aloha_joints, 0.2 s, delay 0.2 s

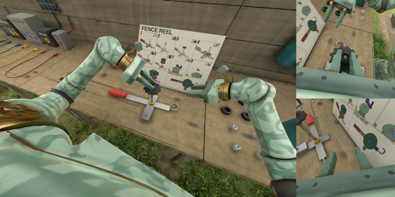R joints 52 21 -37 98 -131 84 -57, 540 -1 88, 16 80 -58, 98 -20 0, 48. L joints 36 48 -14 125 -113 95 -60, 433 161 150, 13 -79 -60, -99 -17 1, 21. Torso joints 268. Base. Camera 161 35 453, 53 28 -80, 47 -88 0
[0.631, 0.839, -0.241, 2.173, -1.967, 1.659, -1.055, 0.19, 0.900, 0.359, -0.649, 1.713, -2.295, 1.472, -0.993, 0.44, 0.268, 0.000, 0.000, 0.000]

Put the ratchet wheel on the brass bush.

[0.610, 0.838, -0.244, 2.169, -1.971, 1.644, -1.069, 0.00, 0.900, 0.359, -0.649, 1.713, -2.295, 1.472, -0.993, 0.44, 0.268, 0.000, 0.000, 0.000]
